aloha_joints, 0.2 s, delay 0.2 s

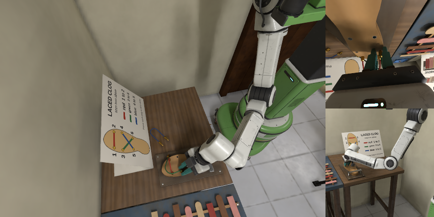R joints -104 25 60 85 -41 -68 34, 713 394 58, 56 11 -82, -20 98 0, 18. Torso joints 560. Base. Camera 772 520 790, -2 -53 -85, -98 16 -7
[-1.818, 0.436, 1.047, 1.485, -0.709, -1.191, 0.601, 0.19, 0.560, 0.000, 0.000, 0.000]

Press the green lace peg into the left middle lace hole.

[-1.611, 0.640, 1.025, 1.417, -0.651, -1.488, 0.369, 0.20, 0.560, 0.000, 0.000, 0.000]
